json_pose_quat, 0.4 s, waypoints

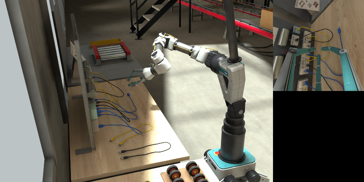R 669 -263 175, 67 -54 -51, -33 40 -85, 24, tips 0 -18 200, 16 9 199, -16 10 200. Base. Camera 1006 1561 986, -18 -88 -43, -97 23 -7
{"arm": {"position": [0.669, -0.263, 0.175], "rotation": [0.238, -0.333, 0.803, -0.433], "gripper": 0.024, "thumb": [0.000, -0.018, 0.200], "index": [0.016, 0.009, 0.199], "middle": [-0.016, 0.010, 0.200]}, "base": [0.000, 0.000, 0.000]}

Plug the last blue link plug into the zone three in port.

{"arm": {"position": [0.654, -0.261, 0.172], "rotation": [0.140, -0.199, 0.869, -0.432], "gripper": 0.025, "index": [0.017, 0.010, 0.200], "middle": [-0.016, 0.009, 0.200]}}
